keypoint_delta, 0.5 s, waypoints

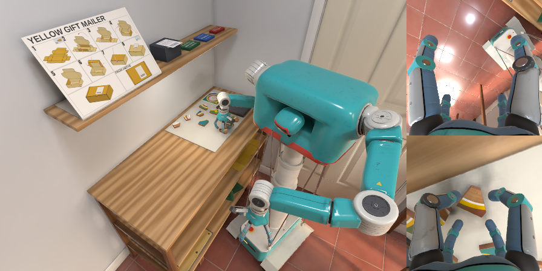R 86 936 1128, 0 100 0, -99 0 15, 59, tips 0 -36 124, 37 0 123, 0 37 123, -37 0 123. L 158 845 420, 0 100 0, -64 0 77, 126, tips 0 73 123, 73 0 123, 0 -73 123, -73 0 123. Base. Camera 1797, -3 66 75, 100 5 0

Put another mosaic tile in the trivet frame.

R499502499499499497499499498t500500500i500500500m500501500r500500500 L500500501 B500500500
